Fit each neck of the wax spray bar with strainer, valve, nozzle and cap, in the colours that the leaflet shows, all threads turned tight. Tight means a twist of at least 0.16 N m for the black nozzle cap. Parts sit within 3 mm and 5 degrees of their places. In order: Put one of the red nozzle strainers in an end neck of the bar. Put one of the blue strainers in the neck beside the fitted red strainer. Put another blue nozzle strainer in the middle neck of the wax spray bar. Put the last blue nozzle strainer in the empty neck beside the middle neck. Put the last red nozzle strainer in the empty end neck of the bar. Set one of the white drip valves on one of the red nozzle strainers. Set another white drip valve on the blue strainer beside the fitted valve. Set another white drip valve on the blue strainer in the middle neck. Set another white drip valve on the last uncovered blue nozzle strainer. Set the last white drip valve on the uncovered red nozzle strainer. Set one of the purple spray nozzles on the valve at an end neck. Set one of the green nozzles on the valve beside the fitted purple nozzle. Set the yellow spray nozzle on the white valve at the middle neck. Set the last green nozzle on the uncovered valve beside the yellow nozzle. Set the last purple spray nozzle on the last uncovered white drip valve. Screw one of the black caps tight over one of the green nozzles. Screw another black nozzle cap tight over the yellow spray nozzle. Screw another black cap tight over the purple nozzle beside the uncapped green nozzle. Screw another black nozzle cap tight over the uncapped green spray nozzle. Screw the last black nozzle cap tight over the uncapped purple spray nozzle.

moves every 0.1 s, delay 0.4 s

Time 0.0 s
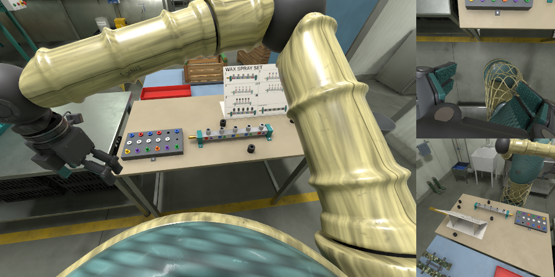C548 R423592299500600500599500486112e536518341

hold
B501500505
B504500519
R499500500 B507500537
B509500551
B510501559
R499500499 B511501560
B510501554
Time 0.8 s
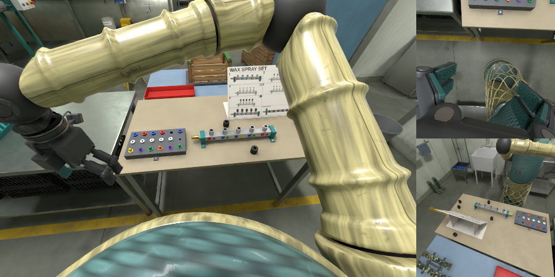C548 R423592299500600500599500486112e536518341

B508500543
B505500527
R502499499
hold
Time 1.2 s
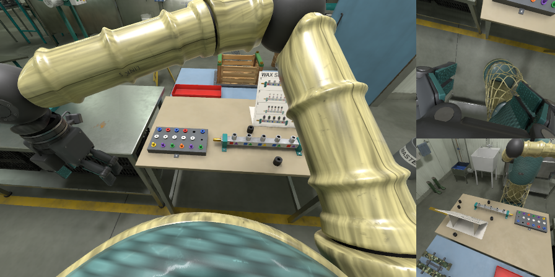C548 R423592299500600500599500486112e536518341

hold
hold
hold
R500500500
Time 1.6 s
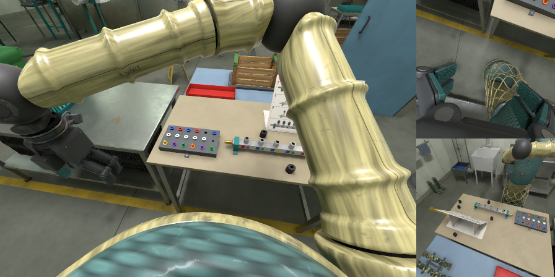C548 R423592299500600500599500486112e536518341

hold
hold
hold
R506504511500500500460
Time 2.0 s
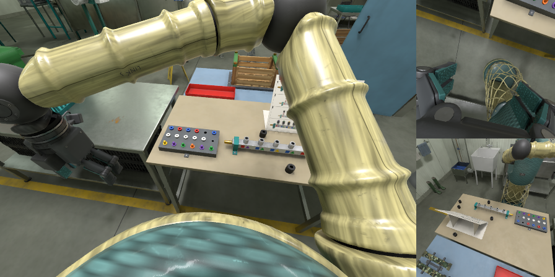C548 R423592299500600500599500486112e536518341

R513508522500500500460
R520512533500500500460
R523514540500500500460
R524515542500500500460
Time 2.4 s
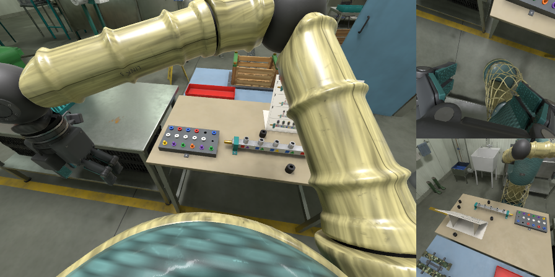C548 R425593301500600500599500486112e538519342

R524515542500500500475
R524516542
R524516542
R524516542
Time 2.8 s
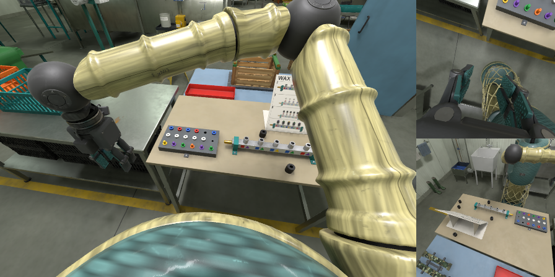C548 R434599317500600500599500486048e551525346

R524515542
R524516542
R524516542
R524516542
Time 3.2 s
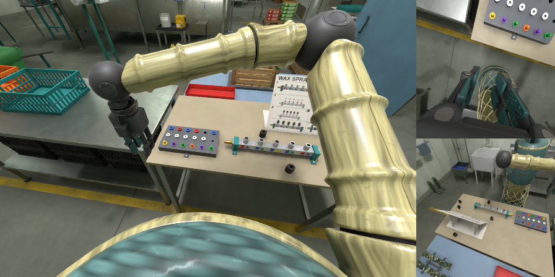C548 R444606336500600499599500486035e564532348

R524516541
R524516542
R524516542
R523517541
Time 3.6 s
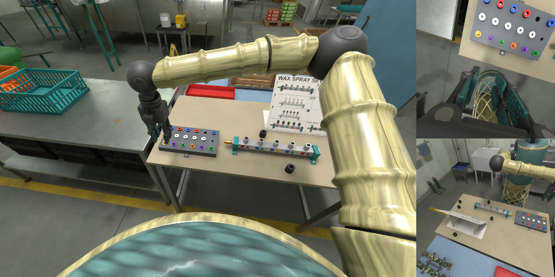C548 R455613355500600499599500486035e575539349

R523517541
R524517542
R524517541501501500500
R522517539
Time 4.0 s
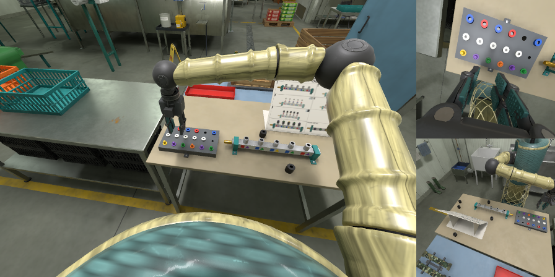C548 R465621374500600499599500486035e583545349

R520517535
R514515526
R509512517
R504506508
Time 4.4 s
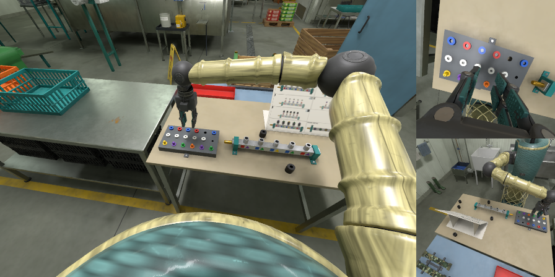C548 R476629392500600499599500486035e588551349

hold
hold
hold
hold
